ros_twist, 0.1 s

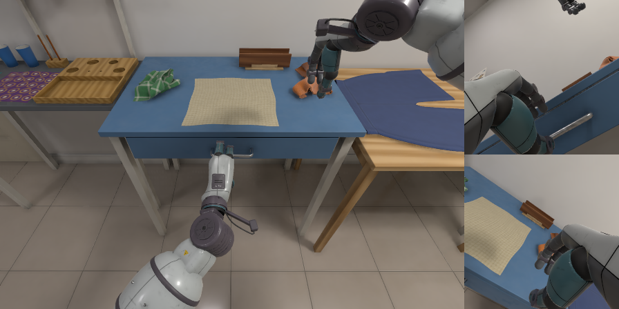R 775 -225 311, 10 -1 -99, 99 0 10, 38, tips 22 25 154, 34 83 155, 9 84 155. L 713 22 77, 84 -1 -54, -54 0 -84, 45, tips 22 -23 153, 34 -89 155, 9 -89 154. Base. Head 0 46. Camera 233 0 605, 70 0 -72, 0 -100 0

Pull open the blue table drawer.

right_twist: {linear: {x: 0.001, y: -0.001, z: -0.006}, angular: {x: 0.00, y: 0.00, z: 0.00}}
right_gripper: {position: 0.033}
right_thumb: {thumb_x: 0.000, thumb_y: 0.000, thumb_z: 0.000}
right_index: {index_x: 0.000, index_y: -0.023, index_z: -0.005}
right_middle: {middle_x: 0.000, middle_y: -0.023, middle_z: -0.005}
left_twist: {linear: {x: 0.105, y: -0.053, z: -0.068}, angular: {x: 0.01, y: -0.03, z: 0.02}}
left_gripper: {position: 0.043}
left_thumb: {thumb_x: 0.000, thumb_y: 0.000, thumb_z: 0.000}
left_index: {index_x: 0.000, index_y: -0.012, index_z: 0.005}
left_middle: {middle_x: 0.000, middle_y: -0.015, middle_z: 0.005}
cmd_vel: {linear: {x: 0.000, y: 0.000}, angular: {z: 0.00}}
head: {pan: 0.00, tilt: 0.00}
